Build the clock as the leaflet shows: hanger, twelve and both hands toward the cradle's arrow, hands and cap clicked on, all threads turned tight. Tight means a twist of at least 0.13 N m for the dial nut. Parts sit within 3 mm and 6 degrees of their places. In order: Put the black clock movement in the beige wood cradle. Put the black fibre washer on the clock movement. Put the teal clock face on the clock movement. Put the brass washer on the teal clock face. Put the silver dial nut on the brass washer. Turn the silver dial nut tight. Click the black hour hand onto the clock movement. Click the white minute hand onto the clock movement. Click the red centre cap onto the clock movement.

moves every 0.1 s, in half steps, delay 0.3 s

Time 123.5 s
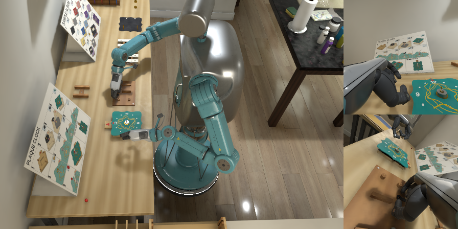C552 R451832535500600499474499403012t517528606i517566608m506544575e499785616 L470818462440571537578541548012t518472607i518434608m506457574e582792420

hold
Rt500505500i500495500
hold
hold
Ri501495500
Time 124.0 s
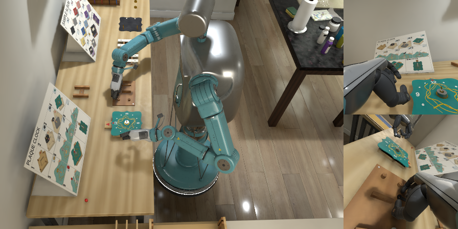C552 R451833535499600499474499403012t517528606i518566607m506544575e499786616 L470818462440571537578541548012t518472607i518434608m506457574e582792420

hold
Rt501502500i501496500
R500502500t500502500i500496500
Rt501499500i500499500
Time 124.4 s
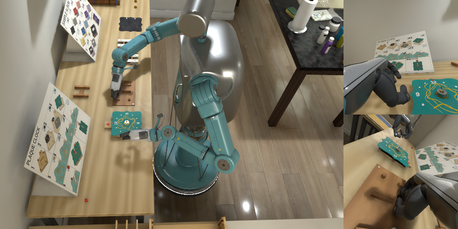C552 R451833535499600499474499403004t517533606i518560607m506543574e499786616 L470818462440571537578541548012t518472607i518434608m506457574e582792420

Rt500502498i500497498m500500498
Rt501502498m500500497
Rt500504499i500497499m500500497
Ri501496499m500500497
